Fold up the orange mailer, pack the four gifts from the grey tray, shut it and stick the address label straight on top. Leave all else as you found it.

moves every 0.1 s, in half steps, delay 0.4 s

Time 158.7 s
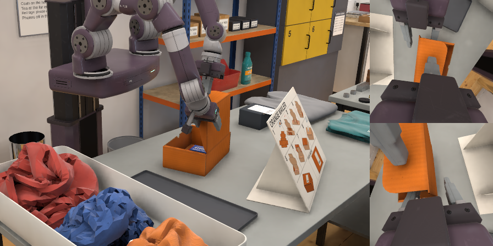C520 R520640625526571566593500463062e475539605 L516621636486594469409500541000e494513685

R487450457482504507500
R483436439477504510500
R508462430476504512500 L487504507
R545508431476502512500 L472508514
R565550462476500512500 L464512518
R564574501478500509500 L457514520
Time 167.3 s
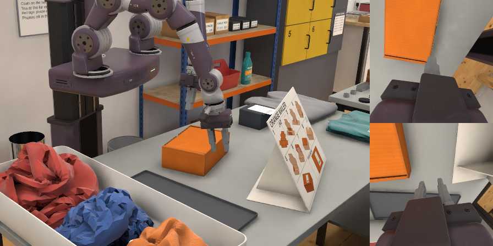C520 R534655605528596493593471478032e481541620 L508644686487594469408500539000e497523710

R494484596510448455500 L570486612
R480482611513444460500 L567486607502498501500
R469480610514444463500 L551490585
R462478602513446467500 L535494557
R462480579511458473500 L516496528
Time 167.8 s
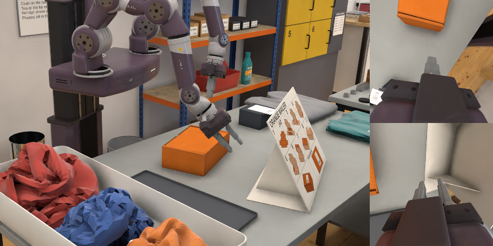C520 R542651615572569504569428505032e480545619 L528640716488594468407501538000e504524730

R470484552507470480500 L504496508
R482490527506482489500
R493496510 L497498500
R499498502501498498500
hold
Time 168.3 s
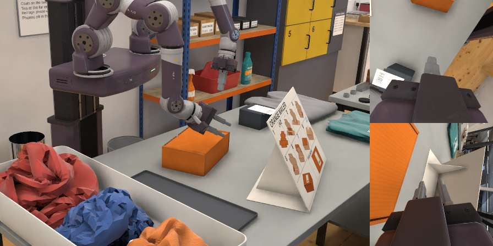C520 R534646638579547539542412521032e479550618 L536638729487594468407500537000e507526737

R497498500
B502504501
B505510503
B509518505
B513526507
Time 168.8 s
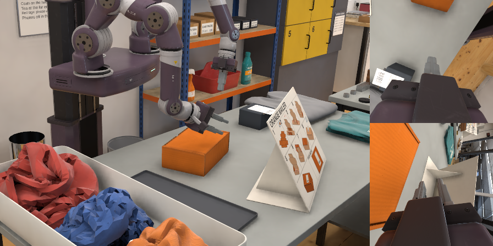C520 R534646639578545543540411522032e479551617 L536638730487594469407500537000e507526737

B516534509
B519540511
B522545513
B525551514
B526556515
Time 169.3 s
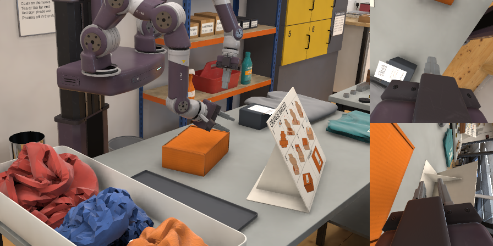C520 R543646649577545544539411522032e490551627 L544638740488594469406500535000e515526747

B528559517
B529562518
B531564518
B531565518
B531565518
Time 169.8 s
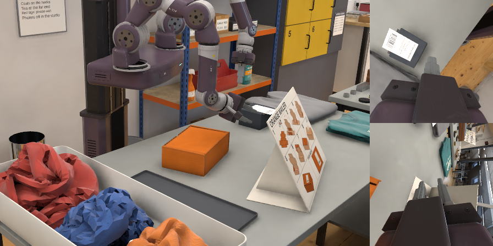C520 R565646673575545548538411524032e509551646 L561638764490594468405500530000e530526767

B530564518
B529562517
B528559516
B527555515
B524551514
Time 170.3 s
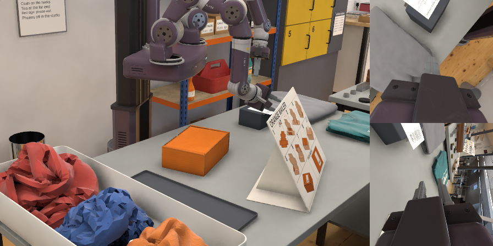C520 R593646709572545553537411527032e539551677 L583638799492594467403500524000e551526800

L498496496500500500500 B521546513
B519539511
B516533509
B513526507
B509518505
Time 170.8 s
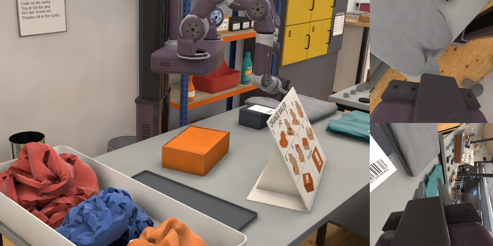C520 R615646742569546557535411529032e564551707 L600638831493594467402500518000e569526830

B505510503
hold
hold
L497498498
hold
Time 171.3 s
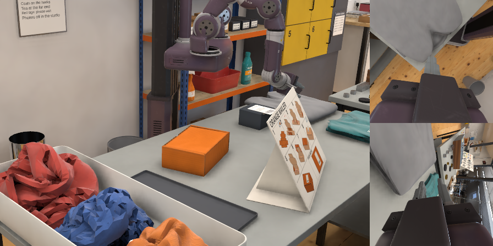C520 R625646758567546559534411530032e576551724 L608638847494594466401500516000e577526847

hold
hold
hold
hold
R498496506500488500500
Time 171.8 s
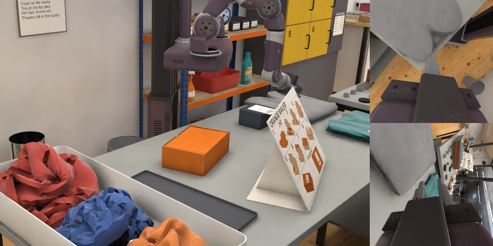C520 R625646758567545559534411530032e577551725 L608638847494594466401500516000e578526848

R498496519501476498500
R497494530501458498500
R490492535501442498500
R478494529503432500500
R467496517503428500500
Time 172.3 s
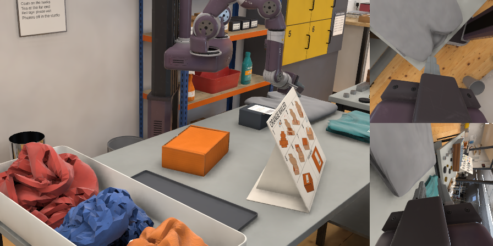C520 R625645759564545563532411532032e577551725 L608638847495594466401500516000e578526848

R458500503503428500500
R450506489503428500500
R446512471503426500500
R446518456503426500500
R446524439503426502500
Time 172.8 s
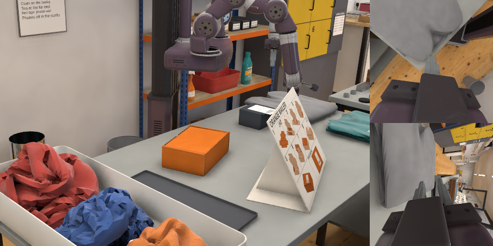C520 R619645767516543589507410542032e584556719 L608638847495594466401500516000e578526848

R447528424503428502500
R453532411502430501500
R459532406502432501500
R470526421500446503500
R481518443500464503500
